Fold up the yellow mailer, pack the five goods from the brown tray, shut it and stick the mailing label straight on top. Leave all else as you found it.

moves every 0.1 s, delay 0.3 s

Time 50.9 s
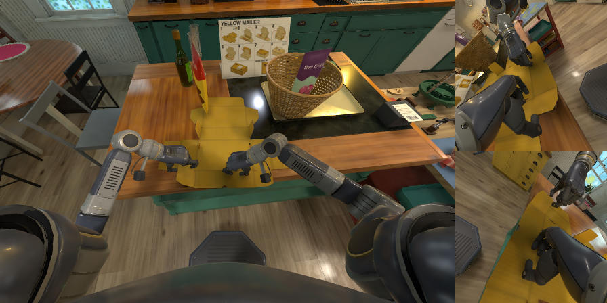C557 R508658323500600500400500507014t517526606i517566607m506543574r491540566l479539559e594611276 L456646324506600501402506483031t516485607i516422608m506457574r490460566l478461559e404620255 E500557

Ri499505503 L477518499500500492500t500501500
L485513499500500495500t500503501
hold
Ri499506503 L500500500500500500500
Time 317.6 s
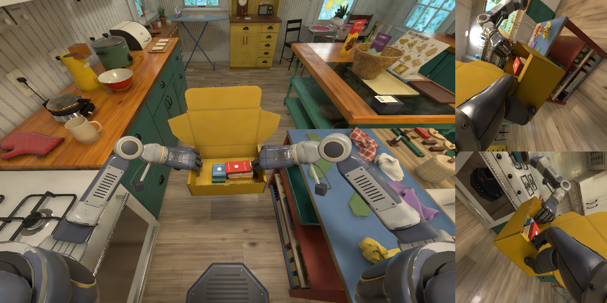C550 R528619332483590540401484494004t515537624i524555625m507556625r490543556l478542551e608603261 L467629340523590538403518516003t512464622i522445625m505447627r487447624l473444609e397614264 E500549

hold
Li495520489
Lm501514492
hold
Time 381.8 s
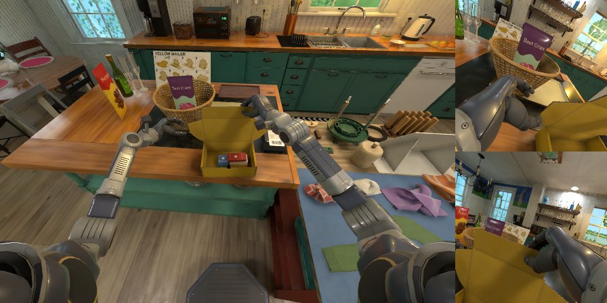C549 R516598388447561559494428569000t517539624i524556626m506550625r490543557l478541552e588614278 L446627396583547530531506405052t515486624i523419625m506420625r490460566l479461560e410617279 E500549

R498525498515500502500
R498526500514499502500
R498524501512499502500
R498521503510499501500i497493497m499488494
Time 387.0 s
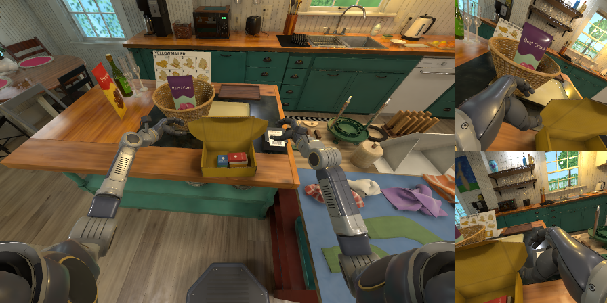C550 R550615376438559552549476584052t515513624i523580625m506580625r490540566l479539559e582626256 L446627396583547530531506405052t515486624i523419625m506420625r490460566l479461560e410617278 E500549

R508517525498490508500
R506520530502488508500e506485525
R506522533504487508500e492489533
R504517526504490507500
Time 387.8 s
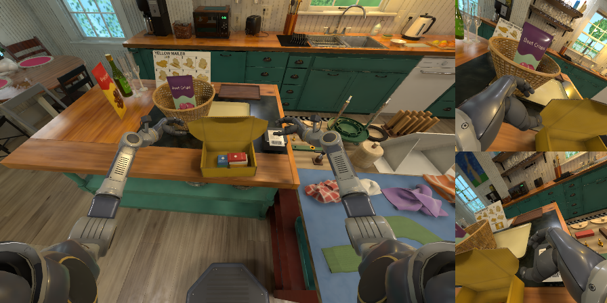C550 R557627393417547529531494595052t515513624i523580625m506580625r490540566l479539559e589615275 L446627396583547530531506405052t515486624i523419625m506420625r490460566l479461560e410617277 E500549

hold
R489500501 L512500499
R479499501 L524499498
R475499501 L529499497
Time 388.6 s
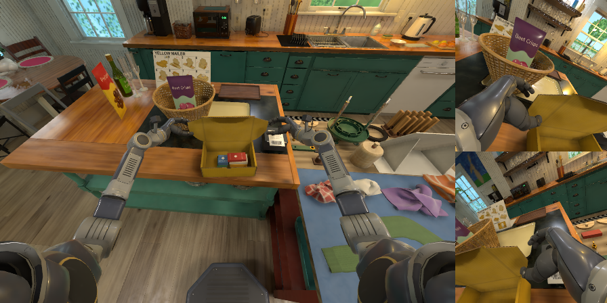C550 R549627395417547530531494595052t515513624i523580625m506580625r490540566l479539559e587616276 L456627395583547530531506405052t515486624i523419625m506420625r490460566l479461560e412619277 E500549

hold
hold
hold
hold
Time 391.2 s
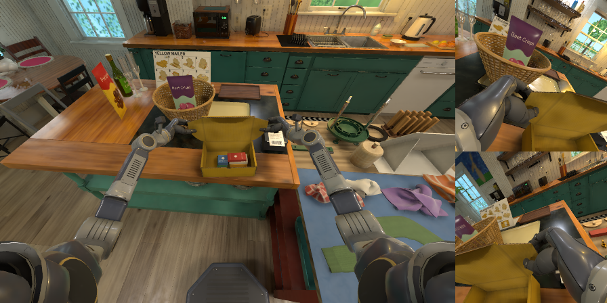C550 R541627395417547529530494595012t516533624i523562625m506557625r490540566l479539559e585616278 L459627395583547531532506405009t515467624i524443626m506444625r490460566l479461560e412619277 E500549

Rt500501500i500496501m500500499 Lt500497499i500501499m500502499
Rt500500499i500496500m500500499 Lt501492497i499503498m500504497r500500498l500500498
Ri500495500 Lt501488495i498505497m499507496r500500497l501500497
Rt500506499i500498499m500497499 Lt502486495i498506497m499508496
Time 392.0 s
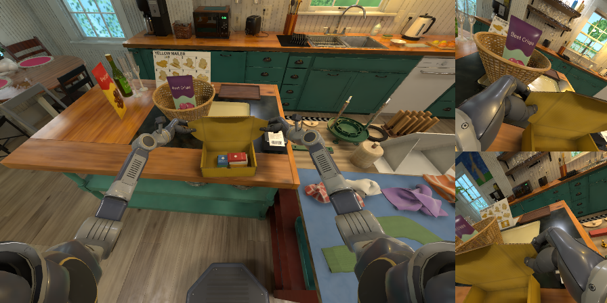C550 R541627395417547529530494595001t515537624i523553625m507554626r490540566l479539559e585616278 L459627395583547531532506405000t515461624i523448625m506447625r490460563l479461557e412619277 E500549

Rr500500497l501500498
Rr500500497l500500498 Lr500499497l500499498
Rr500500497l500500498
hold
Rt501514495r500501497l500501498 Lr499499498l500499498
hold
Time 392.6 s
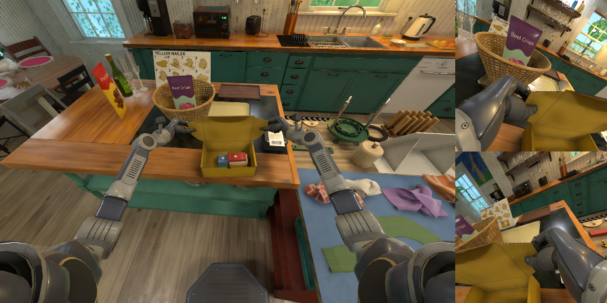C550 R541627395417547529530494595000t515539624i523552625m506553626r490540560l479539554e585616278 L459627395583547531532506405000t515462624i524449625m506447625r490459558l479459553e412619277 E500549

L499499498
Rm499491495r499501498l500501499 Lr500498499
L499499499
hold
Rr500502499l500501499
R500499498500502500500e503499499 L499499497499499500500
R499500490500508500500 L501500490499493500500
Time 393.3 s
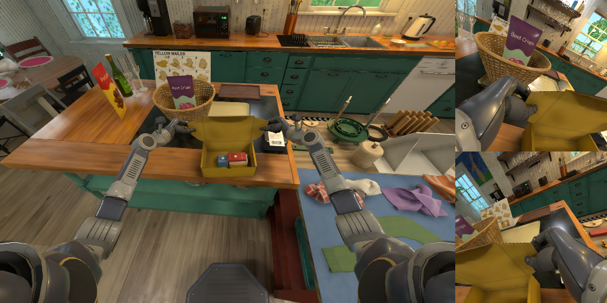C550 R541627395417547529530494595000t515539624i523552625m506553626r490541557l478541551e585616278 L459627395583547531532506405000t515462624i524449625m506447625r490457556l478458551e412619277 E500549

R497500482500514500500 L504501483500486500500
R494500480500516500500 L507500480500483500500
R491500482500516500500 L509500482500483500500
R488501483500516501500 L512501484500484500500
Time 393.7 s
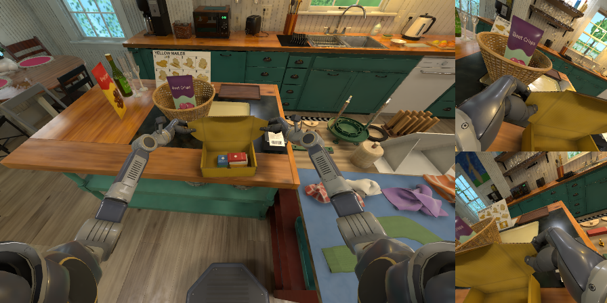C550 R541627393420547536538494592000t515539624i523552625m506554626r490543556l478542550e585619271 L459627392580547537539506408000t515462624i523449625m506447625r490457556l478458551e415623271 E500549

R485502483500515501500 L515503484500485500500t502488496i499505498m499509495
R483504483500514500500t504511496m499488494 L517504483500486499500
R481505483500514500500 L519505483500487499500t503491497i498507497m500511495
R479506485499514500500i498492497 L521506487499486500500
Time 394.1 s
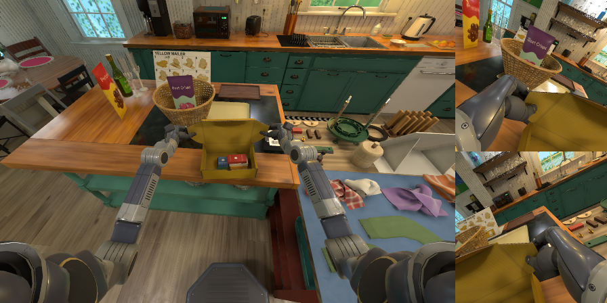C550 R539627387431547555560494580000t513542623i524553625m506555626r490543556l478542550e571629262 L460627386567547557562506421000t514460623i524448625m506445626r490457556l478458551e429631262 E500549

R478506489499514500500 L522506491499486500500t501490496i497509496m500508496
R478507493499512500500t501512496i498492497m500492496 L523506494500487500500t501488496i498509497m499506498
R478507494499510500500i498493497 L523507495499490501500
R481510492498505499500 L519510493497495501500t500486495i499508497m499505498
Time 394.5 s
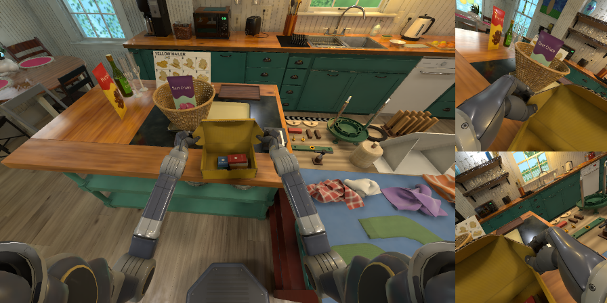C549 R534628382446547570576493564000t516540624i524555626m506552625r490543556l478542550e559633258 L466628381554547570578506437000t516462624i524447625m507449624r490457556l478458551e438634259 E500549

R485513490496501498500 L514513491496499502500
R488517488494498498500 L511516489494502503500t498487495m499507496
R491519488493497497500t498512496 L509518489492503503500t498489496
R494520490492497497500 L507520490492503502500
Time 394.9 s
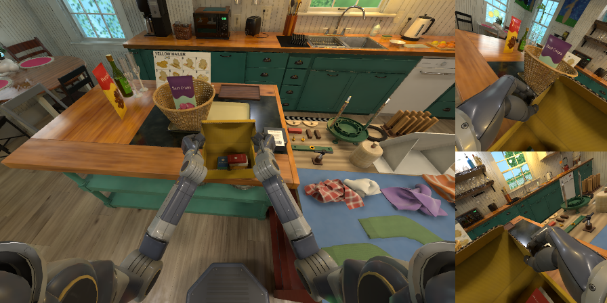C549 R530629380457547577585493552002t517539624i524557626m508555625r490543556l478542550e556634258 L470629379542548577586506450001t517462624i525444626m506447626r490457556l478458551e439634260 E500549

R495519492492497498500 L505520492493503502500
R495515495 L505515495495503502500
L506510499
hold
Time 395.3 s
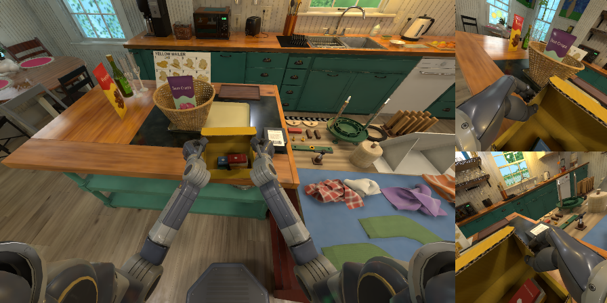C549 R530635375461556573585493552002t516540624i524559626m508556626r490543556l478542550e556634255 L470635374539555574586506450001t517461624i526442627m506446626r490457556l478458551e440634257 E500549

R493505500498497500500
Li496513496
hold
R493507500 L506507500
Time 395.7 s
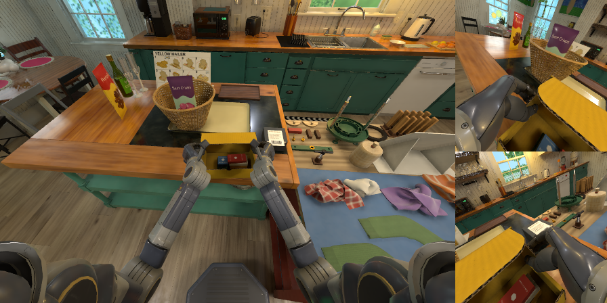C549 R530637373461557572585493552002t516540624i524559626m508556626r490543556l478542550e555634254 L470637373538557573586507450001t516461624i526442627m506447625r490457556l478458551e440634256 E500549

R493509501t500511496m497488494 L507509501
R492510502 L507510502
R492510503 L507511503
R492511504 L508511504t498490497i497514495
R492511504 L508512504
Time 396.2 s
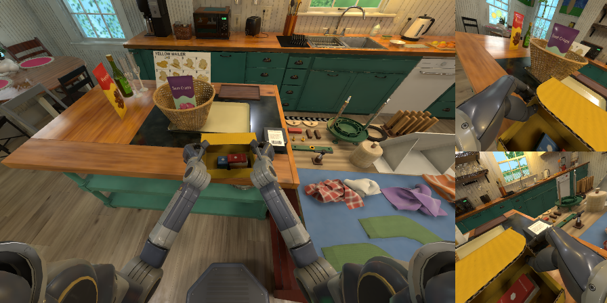C549 R530638374461557572585493552002t516540624i524559626m507555626r490543556l478542550e555634254 L470638373538557573586507450002t516461624i525442627m506447625r490457556l478458551e440634256 E500549

hold
R492508501t499510497
hold
hold
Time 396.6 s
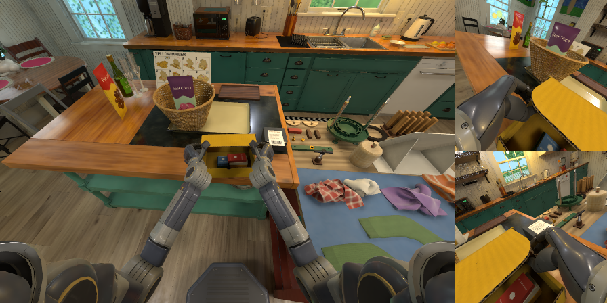C549 R530639375461557572585493552002t516540624i524559626m505554626r490543556l478542550e555634255 L470639374537557573586507450002t516461624i526442627m506447625r490457556l478458551e440634257 E500549

Rt499506498i499494498m500494497
Rt500501500i500499500m500499500
Rt500499500i500501500m500501500 Li495515494m500507497
Rt500498500i500502500m500503500
Rt500497499i499502499m500504499
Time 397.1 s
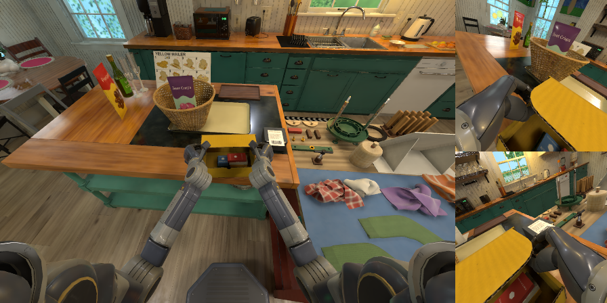C549 R530640375461557572585493552003t516539624i524559626m505555626r490543556l478542550e555634255 L470639374537557573587507450002t516461624i526442627m506447625r490457556l478458551e440634257 E500549

Rt500493500i499504499m500509500r500499502l500499501
Rt499482500i500512499m500516500r500498504l500499503 L507505500
Rt499475500i499516498m500521500r500497505l501498506
Rt499473500i499527497m501523500r500499506l501499504
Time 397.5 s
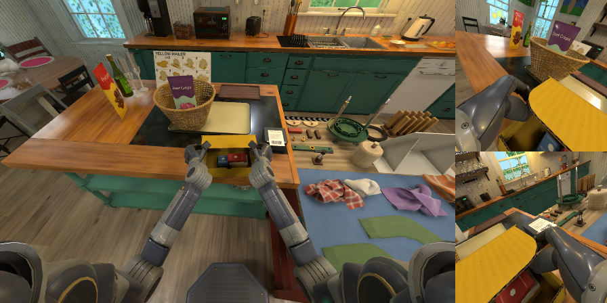C549 R528641374460558571585494553010t516536624i524565626m505558625r490543556l478542550e556634254 L471640374537557573586507450002t516461624i524443627m507447625r490457556l478458551e440634257 E500549

Rt500481500i499526496m501519499 Lt497490497i497515494m499506497
Ri501511500r500500504l500500502
Ri501499501
Ri501494502m500501500r500500502
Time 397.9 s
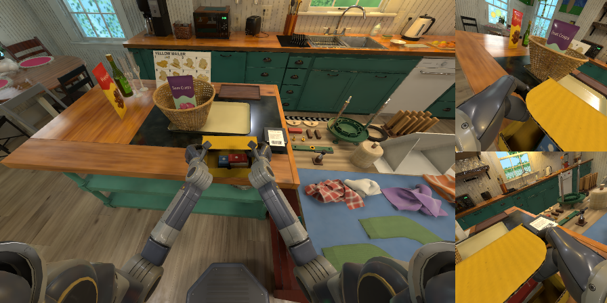C549 R528641374459558570584494554061t515510624i523587624m506583626r490540562l479540556e556634254 L472640374538558572586507449001t516462624i523444626m507448625r490457556l478458551e440634256 E500549

Ri500496501r500500502l500500502
hold
hold
Rl501499501
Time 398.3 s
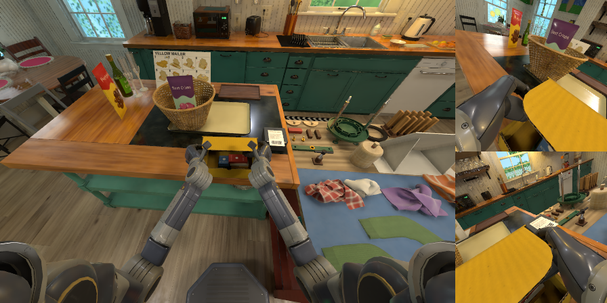C549 R528641374459558570584494554073t515503624i524592625m506591625r490540565l478540557e556634254 L472640374539558572586506449001t515462624i523444626m506448625r490457556l478458551e440634256 E500549

hold
R501498494
R502496483
R503494474
R504493471
R506493473
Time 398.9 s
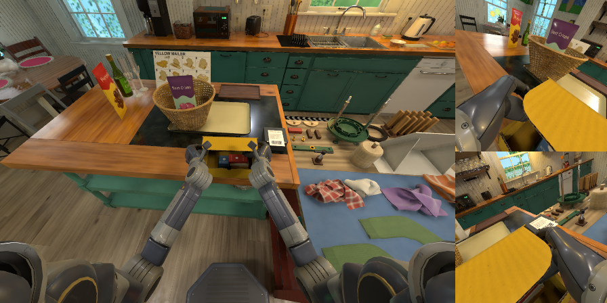C549 R528641372459558570584494554073t515503624i524591625m506591625r490540567l479539559e555635250 L472640374539558572586506449001t515462624i523444626m506448625r490457556l478458551e440634256 E500549

R510493476
R518493480500499500500
R528492486500499499500 Lt498488496m500504498
R529492492501497498500
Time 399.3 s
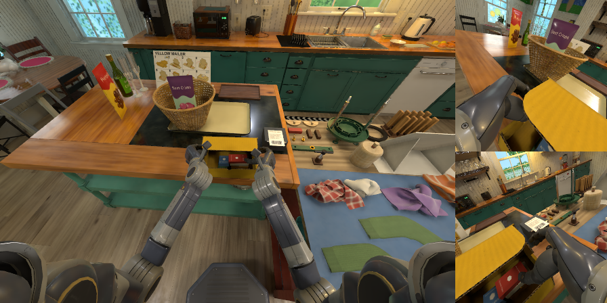C549 R529638362459558570584494554073t515503624i524591625m506591625r490540567l479539559e552635241 L472640374539558572586506449001t515462624i523444626m506448625r490457556l478458551e440634257 E500549

R521493497502493496500
R513492500503490493500
R507492501503487491500
R504492502503485490500
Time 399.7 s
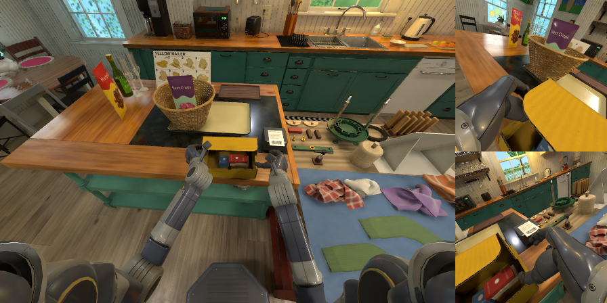C549 R539635355458559569582493556073t515503624i524591625m506591625r490540567l479539559e548635231 L472640374539558572586506449001t515462624i523444626m506448625r490457556l478458551e440634257 E500549

R503492503504485489500
R502493503504485489500
R502493503504485490500
R502493502504485490500
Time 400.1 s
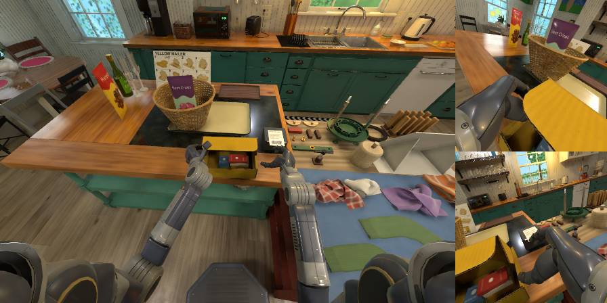C549 R543631356452562562566479572073t515503624i524591625m506591625r490540567l479539559e547635232 L472640374539558572586506449001t515462624i523444626m507448625r490457556l478458551e440634257 E500549

R502492502504485489500
R502492503504485489500
R502492503504485490500
R502492503504485490500
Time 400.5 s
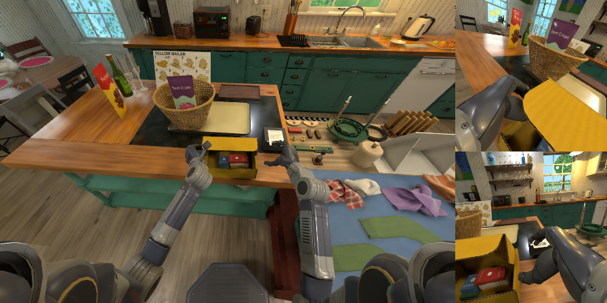C549 R544629357449566555547467582073t515503624i524591625m506591625r490540567l479539559e548635236 L472640374539558572586506449001t515462624i523444626m507448625r490457556l478458551e440634257 E500549

R502492502504485490500
R501493502504485490500
R501492503504485490500
R502492503504485490500e517496522
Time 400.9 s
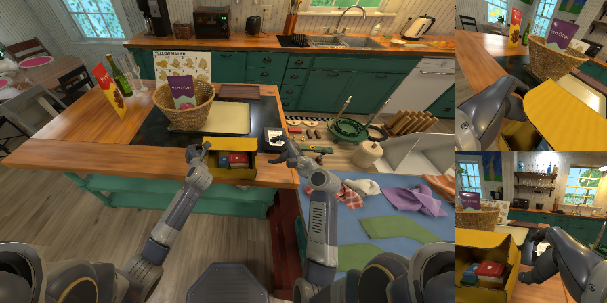C549 R545625358449572546517455588073t515503624i524591625m506591625r490540567l479539559e552635245 L472640374539558572586506449001t515462624i523444626m507448625r490457556l478458551e440634257 E500549

R502492503503485490500
R502492502503485490500
R501492502504485490500
R499492503503487490500
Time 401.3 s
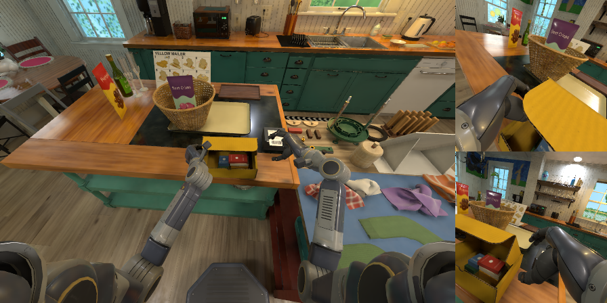C549 R546622360451578539489450586073t515503624i524591625m506591625r490540567l479539559e559634255 L472640374539558572586506449001t515462624i523444626m507448625r490457556l478458551e440634256 E500549

R494491503500490491500
R487489504497494492500
R479488505493499493500 Lt497489496i498514494m500503499
R472486505489504495500
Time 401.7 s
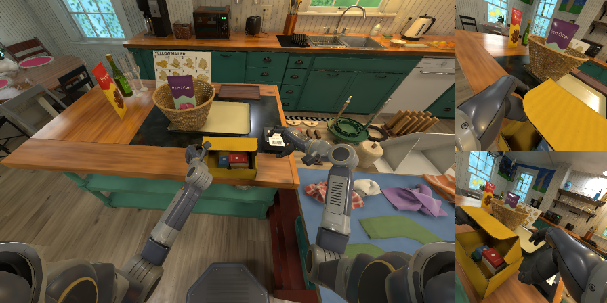C549 R546619361456584532463451579073t515503624i524591625m506591625r490540567l479539559e565630264 L472640374539558572586506449001t515462624i523444626m507448625r490457556l478458551e440634256 E500549

R467485506486508495500 Li498513495
R465484507486510495500
R465484507486511495500
R465485507486511496500
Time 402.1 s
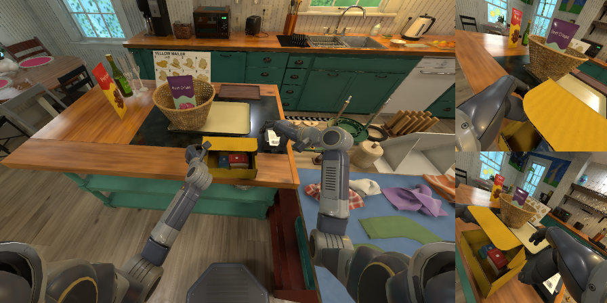C549 R538615363463590522459463583073t515503624i524591625m506591625r490540567l479539559e567627271 L472640374538558572586506449001t515462624i525445626m507448625r490457556l478458551e440634256 E500549

R465485507486511496500
R467488506486510496500
R469494505489508496500
R472503503492506497500
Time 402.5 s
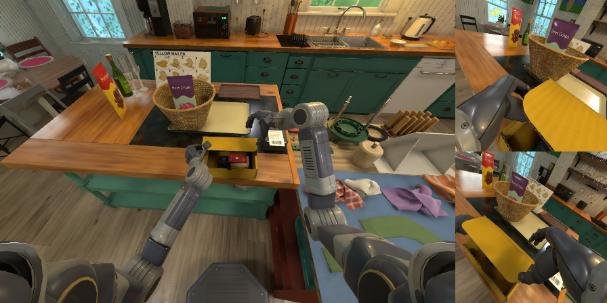C549 R521607366472596504473488596073t515503624i524591625m506591625r490540567l479539559e563615292 L472640374539558572586506449001t515462624i525445626m507448625r490457556l478458551e440634256 E500549

R476514500496503499500 L502502498499502500500
R479522499499501500500
R481525498
R485521498
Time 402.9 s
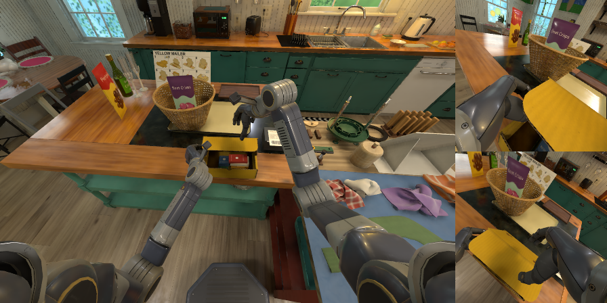C550 R508607368477597491484505599073t515503624i524591625m506591625r490540567l479539559e557609299 L472640374539558572586506449001t515463624i525445626m507448625r490457556l478458551e440634256 E500549

R492510499
hold
hold
Lt498491497i497510496m499502499
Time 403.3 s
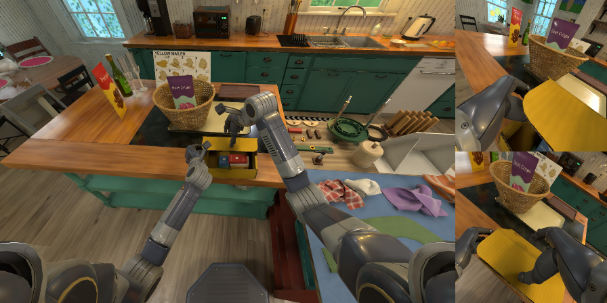C550 R500617368477597491484506599073t515503624i524591625m506591625r490540567l479539559e554612296 L472640374539558571586506449001t515463624i525445626m507448625r490457556l478458551e440634256 E500549

Lt499496499i499504499m500501500
Lt500501500i500499500m500499500
L502502499t500502500i500498500m501498500
L502502499t499503500i500497500m500496500
Lt499504500i500497500m500495500
Lt499511500i501488500m500486500r500501502l501502502
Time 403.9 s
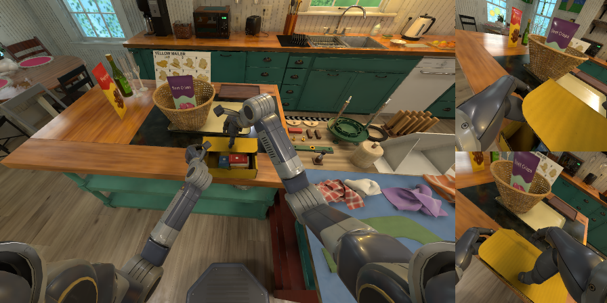C550 R500617368477597491484505599073t515503624i524591625m506591625r490540567l479539559e554612296 L472641374539558571585506448003t516464624i525443626m507448625r490457556l478458551e440634256 E500549

Li501486499m500486500r500502506l500502505
Li498490498r500501504l500501504
Li498498499r500503504l500501503
Li498502500m499499500r500502504
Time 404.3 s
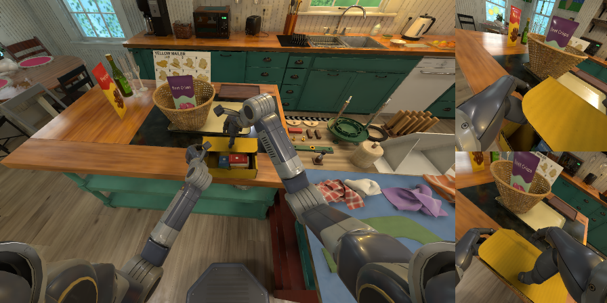C550 R500617368477597491484505599073t515503624i524591625m506591625r490540567l479539559e554612296 L472641374540559570585505448019t515471624i526435626m507438625r490458557l479460552e440634256 E500549

Ll500500502
Ll501500502
Lr500499502
Ll501500502
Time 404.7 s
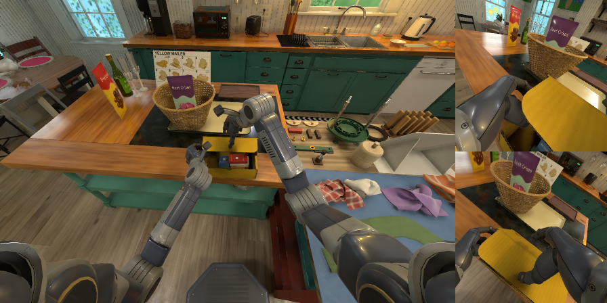C550 R500616368477597491484505599073t515503624i524591625m506591625r490540567l479539559e554612296 L472641374540559570585505447030t515476624i524430625m506431625r490461564l478461556e440634256 E500549

hold
Rt499500501 L500499498l500500502
L500496488500501500500
L499494476500503500500
L498492471500504500500
Rt499501500 L498492471501504500500
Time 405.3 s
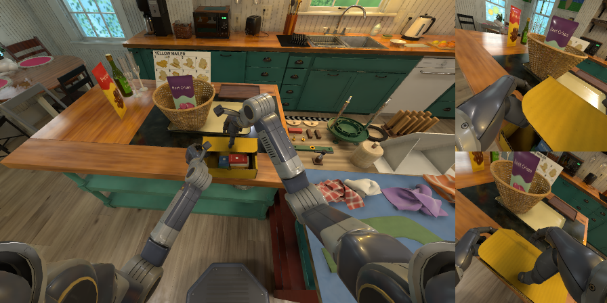C550 R500617368477597491484505599073t515503625i524591625m506591625r490540567l479539559e554612296 L472641373540559570585506447030t515476624i524430625m506431625r490460566l479461559e440635253 E500549

L497495479503507502500
L496498488504510505500
Rt500500499 L495499494507511508500
R500500499 L495500498508513510500
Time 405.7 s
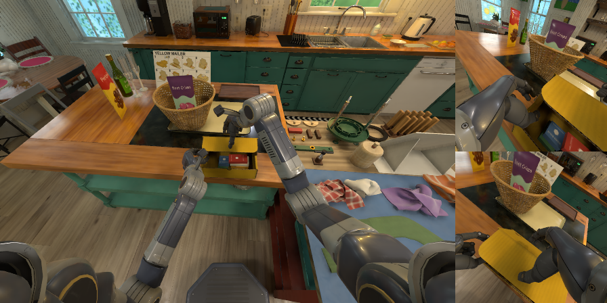C549 R500616368477597491484505599073t515503625i524591625m506591625r490540567l479539559e554612296 L472638361544558568581506442030t515476624i524430625m506431625r490460566l479461560e443635240 E500549

L494500499509514510500
L494500499509514509500
L494500499508512509500
L495499500507511508500
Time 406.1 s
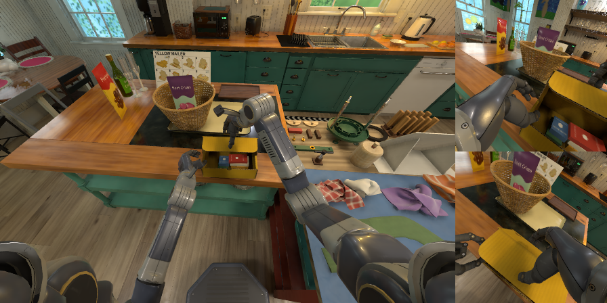C550 R500617368477597491484505599073t515503624i524591625m506591625r490540567l479539559e554612296 L469638359549557565567523429030t515476624i524430625m506431625r490460566l479461560e446634231 E500549

L495500499507511508500
L496500499507511508500
L496500499507510507500
L496499500507511507500
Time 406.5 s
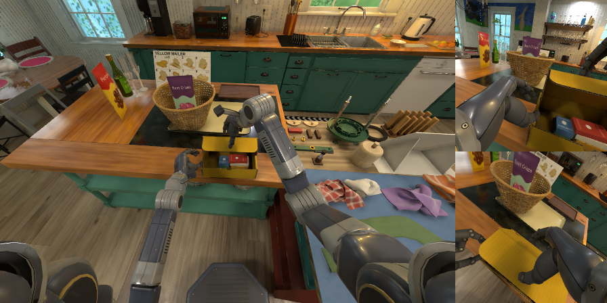C550 R500617368477597491484505599073t515503624i524591625m506591625r490540567l479539559e554612296 L467638359554556563549539422030t515476624i524430625m506431625r490460566l479461560e445634230 E500549

L496499500507512509500
L496498500509513509500
L495499499509513509500
L494499499509513510500
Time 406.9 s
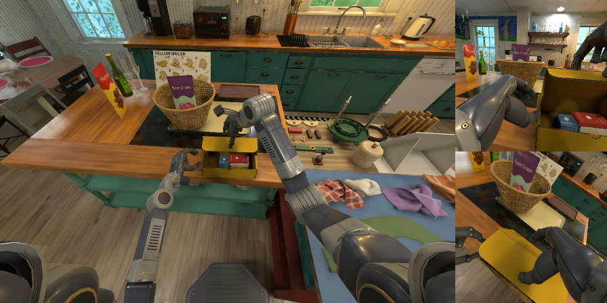C550 R500617368477597491484505599073t515503624i524591625m506591625r490540567l479539559e554612296 L465638359557556559531552420030t515476624i524430625m506431625r490460566l479461560e444634232 E500549

L494499500510514510500
L494499500510514510500
L494499500509514510500
L494499500508514510500
